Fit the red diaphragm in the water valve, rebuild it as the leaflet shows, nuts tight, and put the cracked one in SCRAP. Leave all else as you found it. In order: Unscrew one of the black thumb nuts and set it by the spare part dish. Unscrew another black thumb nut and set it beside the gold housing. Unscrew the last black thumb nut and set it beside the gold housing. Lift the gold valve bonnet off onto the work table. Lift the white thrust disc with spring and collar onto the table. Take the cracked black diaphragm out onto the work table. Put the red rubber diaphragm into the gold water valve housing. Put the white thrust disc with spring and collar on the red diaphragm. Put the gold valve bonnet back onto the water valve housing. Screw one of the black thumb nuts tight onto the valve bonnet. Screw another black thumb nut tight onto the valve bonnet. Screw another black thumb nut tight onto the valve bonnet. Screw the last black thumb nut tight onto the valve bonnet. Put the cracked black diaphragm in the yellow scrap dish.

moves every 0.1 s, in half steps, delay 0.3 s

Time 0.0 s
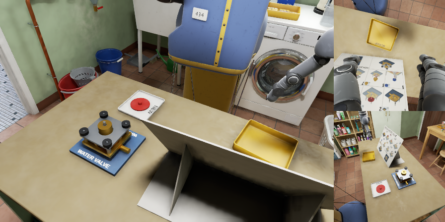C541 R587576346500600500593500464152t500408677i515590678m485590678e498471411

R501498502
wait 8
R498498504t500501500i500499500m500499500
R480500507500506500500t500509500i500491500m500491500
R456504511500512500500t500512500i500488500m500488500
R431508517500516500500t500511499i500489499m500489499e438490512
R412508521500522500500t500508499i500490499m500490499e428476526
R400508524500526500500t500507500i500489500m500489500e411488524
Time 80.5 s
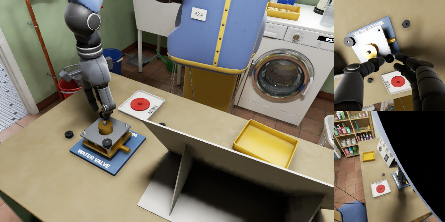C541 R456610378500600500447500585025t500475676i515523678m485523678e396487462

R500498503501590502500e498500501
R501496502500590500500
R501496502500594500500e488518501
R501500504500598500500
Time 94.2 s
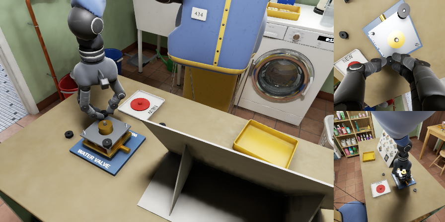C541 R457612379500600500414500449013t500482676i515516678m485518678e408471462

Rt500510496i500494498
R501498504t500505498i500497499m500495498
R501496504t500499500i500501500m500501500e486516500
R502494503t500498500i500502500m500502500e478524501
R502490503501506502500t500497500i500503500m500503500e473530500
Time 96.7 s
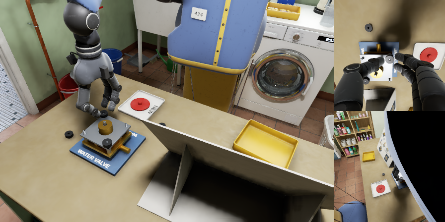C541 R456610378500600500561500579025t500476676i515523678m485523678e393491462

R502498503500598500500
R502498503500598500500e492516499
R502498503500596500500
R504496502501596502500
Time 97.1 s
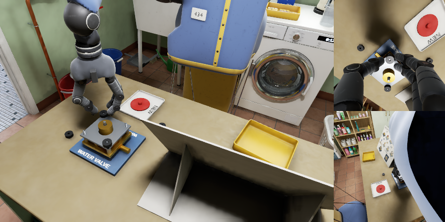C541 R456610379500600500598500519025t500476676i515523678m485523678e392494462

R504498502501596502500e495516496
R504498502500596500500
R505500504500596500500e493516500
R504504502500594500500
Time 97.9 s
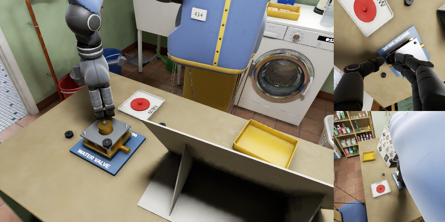C541 R456611379500600500531500405025t500476676i515523678m485523678e389500461

R503500500498500501500
hold
Rt500499501i500502501
Rt500502500i500498500m500497500
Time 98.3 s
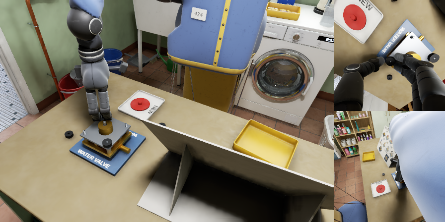C541 R456613379500600500514500401024t500476676i515522678m485523678e390500460

Rt500509500i500496500m500495500
Rt500505500
Rt500504500i500496500m500495500
Rt500499500i500500501m500501500
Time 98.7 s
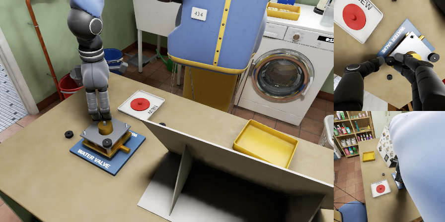C541 R456613379500600499514499401023t500476676i515521678m485522678e389500461

Rt500505498i500498499m500497498
Rt500509497i500495498m500493498
Rt500513495i500492497m500490497
Rt500511496
Rt500511496m500490497
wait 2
R503496500500496500500
R503496500500464500500
R500498500500426500500e504492502
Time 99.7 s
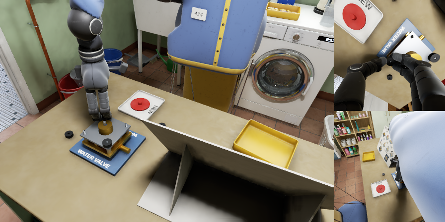C541 R456613379500600500514500401014t500482676i515517677m485519678e389500460

R500498500500406500500
R502496499500402500500
R502498499500402500500e506490501
R503498500501402502500
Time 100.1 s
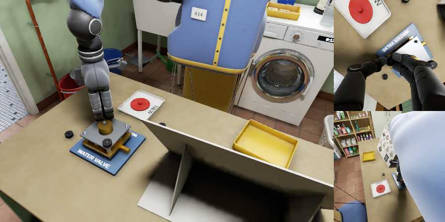C541 R456613379500600500540500409014t500482676i515517677m485519678e390499461

R504496499501402502500e509484499
R504496499500402500500
R504496499500402500500e506490501
R504498499500404500500
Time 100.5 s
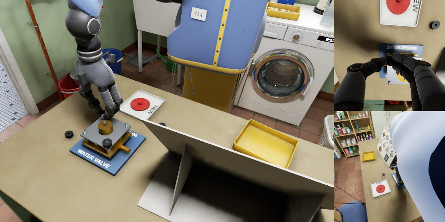C541 R456613379500600499591500458014t500482676i515517677m485519678e391496461

R506498501500402500500e507486500
R506496501500404500500
R507496503500404500500e509486499
R507498503500402500500
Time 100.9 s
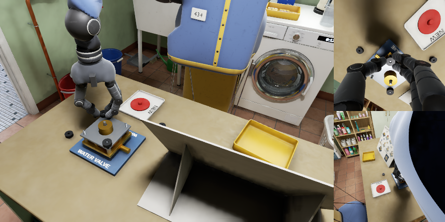C541 R455613378500600500595500530014t500481677i515516677m485518678e393493461

R507496503500402500500e509488499
R507496503500402500500
R507498503500404500500e510486500
R508496504502402499500
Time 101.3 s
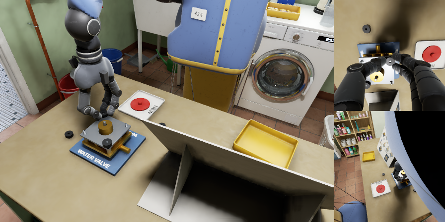C541 R456613378500600500551500586014t500481677i515516677m485518678e395489461

R506496505502402499500e512484499
R506498505500404500500e510484500
R506496505500404500500e510484500
R506496505500402500500e510484500
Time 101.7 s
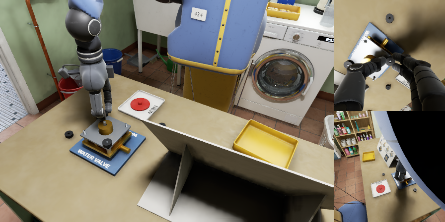C541 R456613378500600500480500598014t500481677i515516677m485518678e398485461

R503498505500404500500e511484502
R503498505500402500500
R503498505500402500500t500513495i500496499m500492497
R502496506502402499500e513482501
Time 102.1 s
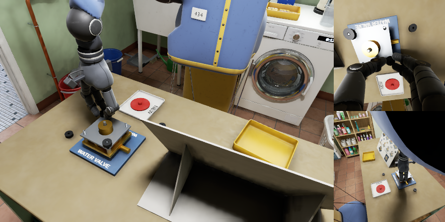C541 R457613378500600500420500560014t500481677i515516677m485518678e401481461

R502496506502402499500
R502496506500404500500
R501496504500414500500
R501492504500448500500
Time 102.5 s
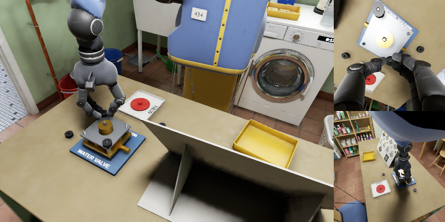C541 R457613378500600500400500491014t500482676i515517677m485519678e404476461

R501490502e492506503
R501492502e491510501
Re494508499
hold
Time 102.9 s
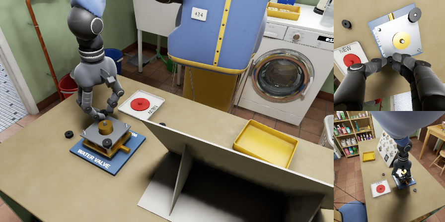C541 R457612379500600500423500437014t500482676i515517678m485519678e406473462

hold
R501488502e491508501
R501480502e485514506
R501472502e480518507
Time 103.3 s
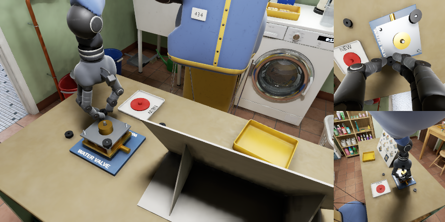C541 R457611379500600500423500436014t500482676i515517678m485519678e405474462

R502468503500504500500e487510509
R498466504500526500500t500510496i500494497m500490496
R489470508501550502500e474522516
R468480518501570502500e451546525
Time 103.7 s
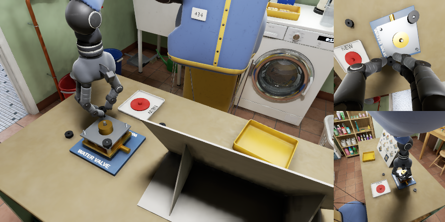C541 R456608379500600500423500436014t500483676i515517678m485520678e403476464

R451494527500582500500
R440502533500592500500
R440506533501600502500e458534544
R451518527501604502500e465534534
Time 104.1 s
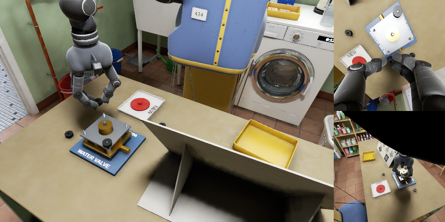C541 R453602381500600500406500466014t500482676i515517677m485520678e397480468

R463530521501602502500e469540522
R476544515501598502500e471546508
R485554510501596502500e476546497
R495562506501594502500e479548488
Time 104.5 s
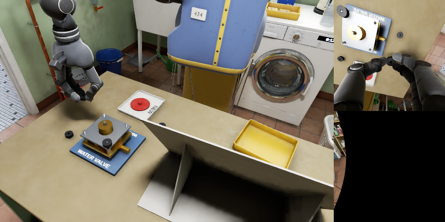C541 R440605387501600500407501537014t500482676i515517677m485520678e388488478

R501566504500594503500e481550484
R504566502500590503500e483550483
R504560502498582501500e485546486
R503542500498560501500
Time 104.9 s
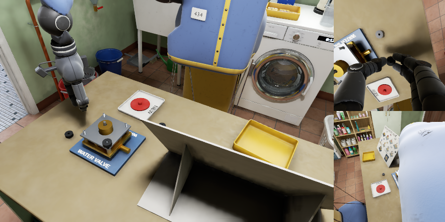C541 R436616390501600501455500589014t500482676i515517677m485520678e383497478

R503520500500532500500
R503504500500512500500
hold
hold
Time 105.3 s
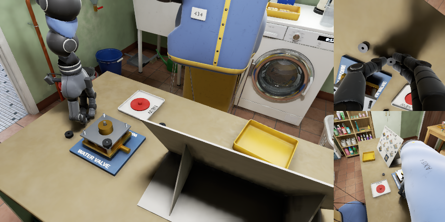C541 R436630390500600500513500599014t500482676i515517677m485520678e380506475

Ri500495498
Rt500505498i500497499m500495498
Rt500499500i500501500m500501500
Rt500498500i500502500m500502500
Rt500497500i500503500m500503500
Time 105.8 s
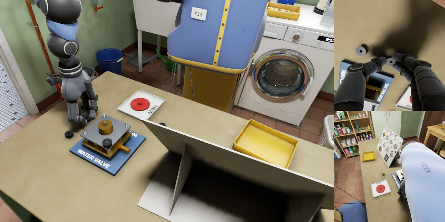C541 R436631390500600500518500598014t500482676i515517677m485520678e380507474

Rt500497500i500504500m500503500
Rt500493500i500507500m500506500
Ri500505501m500503500
hold
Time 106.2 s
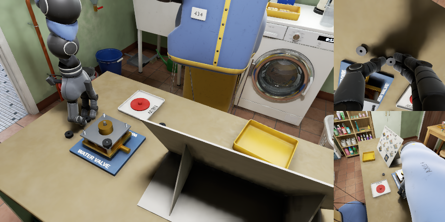C541 R436631390500600500518500598018t500480676i515519677m485522678e380507474

Rt500498500
hold
R503484500500512500500
R503464500500528500500
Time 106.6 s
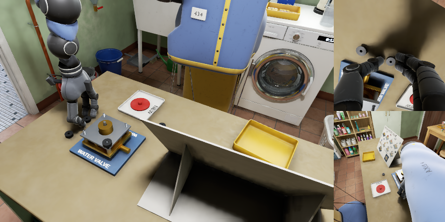C541 R436631390500600500518500598030t500473676i515525678m485526678e380507474

R503436500498550501500
R503412500498570501500e505470524
R511406492500582500500e512462514
R519412479503590500500e519466492
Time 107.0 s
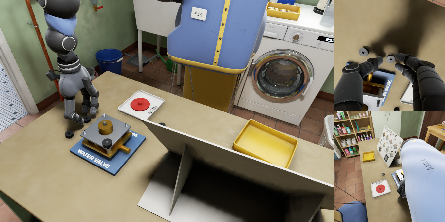C541 R436626390500600500532500595031t500473677i515526678m485526678e380506475

R528428463503592500500e524474471
R541448447501592502500e530482449
R550466435500590500500e536490433
R559482424500590500500e541498420
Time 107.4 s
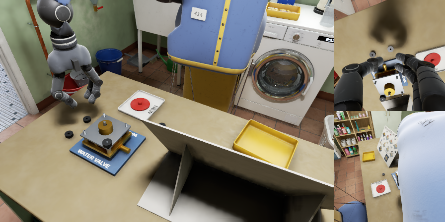C541 R438607387500600499582500557031t500473677i515526678m485526678e382498478

R566490417500592500500e553496411
R568496413500590500500e567480411
R564496418498584501500e573466424
R556494431498572501500e565470439
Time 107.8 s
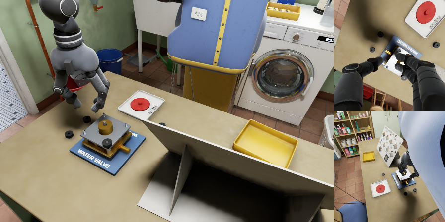C541 R449601371500600500600500492031t500473677i515526678m485526678e390495464

R545498446498558501500e546492450
R526508467497536500500e519512467
R511520485497518500500e502520482
R504516495497508500500
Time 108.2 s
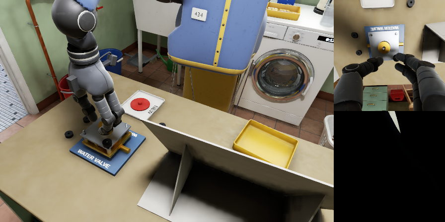C541 R462601354500600501578501438031t500473677i515526678m485526678e406488446

hold
hold
R504498502
hold
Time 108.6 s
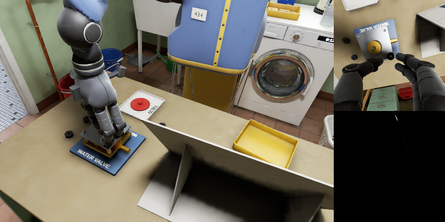C541 R464604351500600500569500428031t500473677i515526678m485526678e409490441

hold
hold
hold
R503512500
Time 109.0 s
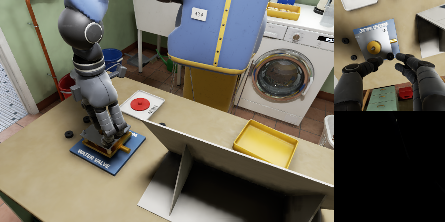C541 R464604351500600500569500428031t500473677i515526678m485526678e408490441

R502528499
R500536500
R501530502
R502516503
hold
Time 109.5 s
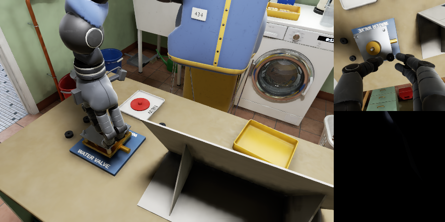C541 R464607350500600500570500428031t500473677i515526678m485526678e408492440

hold
hold
hold
R503500500t500508500i500492500m500491500
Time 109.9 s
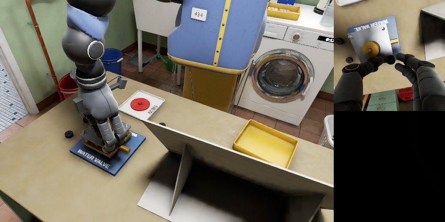C541 R464612350500600500570500428031t500473677i515526678m485526678e407495439

R503502500t500512500i500488500m500488500
R503502500t500505500i500496500m500496500
Rt500502499i500498499m500498499
R501500502t500505497i500495497m500495497
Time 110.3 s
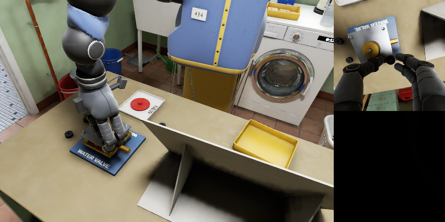C541 R464612350500600500570500428023t500476677i515522678m485522678e407495439

R501500502500494500500t500510496i500492497m500492497
R501498502500460500500e507490500
R501498502500424500500t500509497i500492498m500492498
R503498500500406500500e514478500
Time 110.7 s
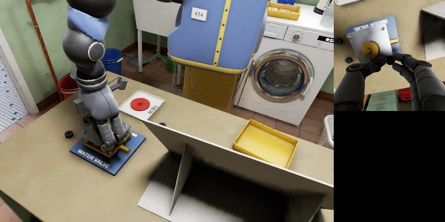C541 R464613350500600500570500428015t500481676i515519678m485519678e407496439

R503498500500402500500i500491497
R503498500500398500500m500492497e519476499
R503500500500400500500
R503498500500400500500e519478499
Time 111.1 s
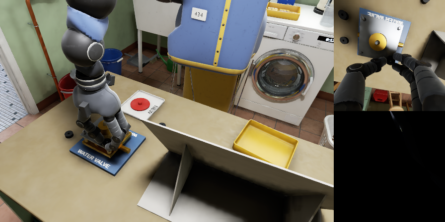C541 R463613350500600500597500477014t500482676i515518678m485518678e409492439

R503498500500398500500
R503500500500400500500e522474497
R504498502500400500500
R504498502500402500500
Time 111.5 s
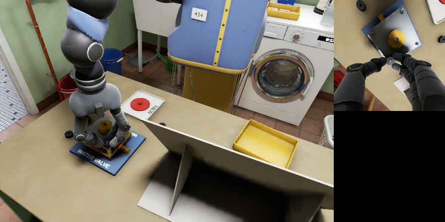C541 R464613350500600500587500550013t500482676i515517677m485518678e413486440

R504500502500400500500e526476499
R504500502500400500500i500494498m500493498
R504500502500400500500e528474498
R504500502499400498500
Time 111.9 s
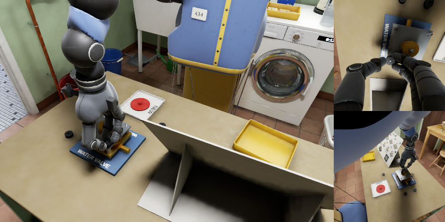C541 R464613349500600500530500596013t500481676i515516677m485517677e418480439

R503500505499400498500e529474499
R503500505500402500500
R503500505500400500500
R502500503500396500500e535474497
